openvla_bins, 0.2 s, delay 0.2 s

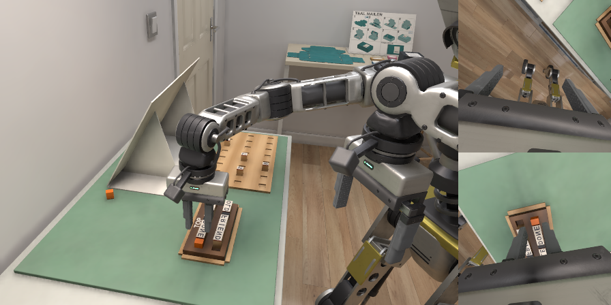R -63 146 710, -4 87 50, -98 -12 14, 29. L 198 105 502, -3 87 49, -33 -48 82, 110. Base. Camera 570, 3 -87 -49

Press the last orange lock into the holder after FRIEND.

128 128 128 128 128 128 68 128 128 128 128 128 128 255 128 128 128
